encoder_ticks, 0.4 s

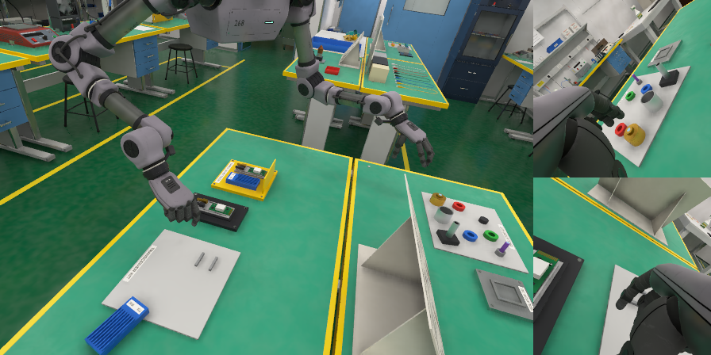R joints -46 40 119 24 -31 10, 256 -384 62, -1 2 -100, 97 23 0, 38, tips 15 10 124, 24 82 125, 5 44 74, -11 40 66, -27 38 59. L joints 3 20 96 18 -47 -3, 545 388 128, 25 6 -97, -97 8 -24, 96, tips 15 12 123, 26 -105 124, 5 -106 125, -16 -106 122, -40 -102 103. Torso joints 575. Base. Camera 816 -712 641, -54 63 -56, 70 70 11
1523,2508,3397,2318,1695,2164,38,15,10,124,24,82,125,5,44,74,-11,40,66,-27,38,59,2078,2271,3138,2252,1516,2009,96,15,12,123,26,-105,124,5,-106,125,-16,-106,122,-40,-102,103,575,0,0,2048

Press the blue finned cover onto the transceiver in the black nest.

1607,2649,3262,2512,1755,2142,37,15,10,124,24,82,125,5,43,73,-11,40,66,-27,37,59,2078,2271,3138,2252,1516,2009,96,15,12,123,26,-105,124,5,-106,125,-16,-106,122,-40,-102,103,575,0,0,2048
